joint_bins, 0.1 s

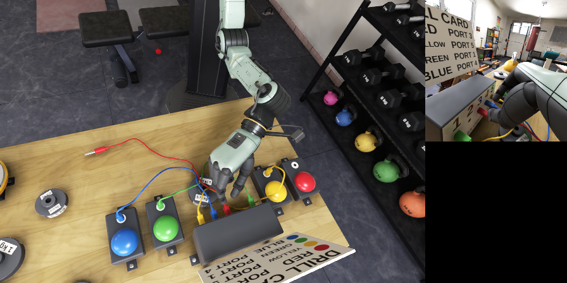R joints -19 31 81 -44 -67 78, 832 118 108, 56 6 -83, 56 -76 32, 8, tips 19 37 148, 21 76 149, 8 54 77, -14 50 70. Torso joints 568. Base. Camera 1031 33 679, -52 4 -85, -11 99 12

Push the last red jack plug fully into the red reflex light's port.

135 124 138 139 131 104 23 129 128 129 128 128 128 128 128 127 128 128 130 128 128 128 128
